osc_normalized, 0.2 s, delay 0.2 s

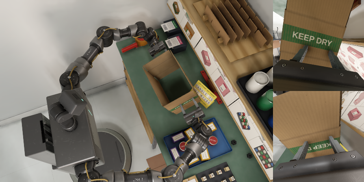R 685 21 234, -2 98 -22, 92 10 37, 70. L 651 334 234, 20 -95 -22, 92 10 37, 70. Base. Camera 285 -373 1535, 9 39 -91, 96 -29 -3

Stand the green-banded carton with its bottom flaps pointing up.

[0.020, 0.005, -0.096, -0.021, 0.188, -0.005, -0.27, 0.021, 0.000, -0.091, -0.021, 0.181, 0.004, -0.28, 0.000, 0.000, 0.000]
